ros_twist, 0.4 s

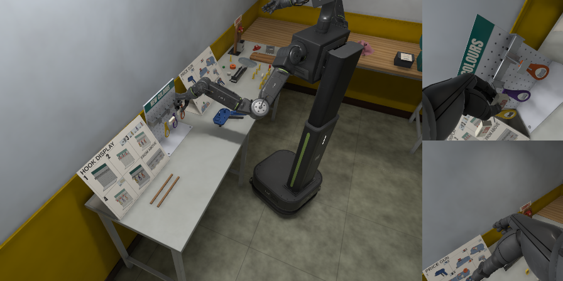R 432 -7 554, 28 79 -54, 93 -37 -7, 81, tips 13 -10 103, 18 89 104, 3 90 105, -11 90 102, -24 88 86. L 328 714 239, -6 40 -92, -91 -39 -11, 6, tips 13 -30 104, 19 -49 106, 5 -49 105, -8 -35 49, -18 -35 44. Base. Camera -675 1319 1154, 55 -45 -70, -63 -77 0

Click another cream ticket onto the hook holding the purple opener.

right_twist: {linear: {x: 0.000, y: 0.000, z: 0.000}, angular: {x: 0.00, y: 0.00, z: 0.00}}
right_gripper: {position: 0.081}
right_thumb: {thumb_x: 0.000, thumb_y: 0.000, thumb_z: 0.000}
right_index: {index_x: 0.000, index_y: 0.000, index_z: 0.000}
right_middle: {middle_x: 0.000, middle_y: 0.000, middle_z: 0.000}
right_ring: {ring_x: 0.000, ring_y: 0.000, ring_z: 0.000}
right_little: {little_x: 0.000, little_y: 0.000, little_z: 0.000}
left_twist: {linear: {x: 0.000, y: -0.001, z: -0.004}, angular: {x: 0.00, y: 0.00, z: 0.00}}
left_gripper: {position: 0.000}
left_thumb: {thumb_x: 0.008, thumb_y: -0.042, thumb_z: -0.039}
left_index: {index_x: -0.004, index_y: 0.022, index_z: -0.015}
left_middle: {middle_x: -0.002, middle_y: 0.025, middle_z: -0.018}
left_ring: {ring_x: 0.000, ring_y: -0.002, ring_z: -0.006}
left_little: {little_x: -0.002, little_y: 0.000, little_z: -0.002}
cmd_vel: {linear: {x: 0.000, y: 0.000}, angular: {z: 0.000}}
